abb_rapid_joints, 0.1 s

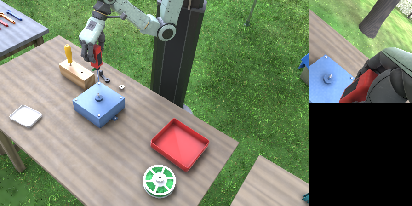R joints 58 3 129 24 -100 -28, 384 -305 242, 1 1 -100, 95 -32 1, 35, tips 18 28 148, 30 83 150, 8 83 150, -14 52 68. Torso joints 783. Camera 1288 113 1021, -67 -10 -74, -22 97 7
MoveAbsJ [58.1,2.6,128.9,23.5,-100.4,-28.1], vmax, fine, tool0;
g_MoveTo 35.4;
Set_thumb [18.2,28.4,148.5];
Set_index [30.3,82.8,150.0];
Set_middle [8.3,83.2,149.8];
Set_ring [-13.7,51.6,67.6];
Set_torso [782.9];

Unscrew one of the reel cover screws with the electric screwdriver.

MoveAbsJ [58.2,1.8,127.9,23.7,-98.5,-28.9], vmax, fine, tool0;
g_MoveTo 20.5;
Set_thumb [22.1,65.5,135.5];
Set_index [28.1,61.8,143.9];
Set_middle [6.9,63.6,142.6];
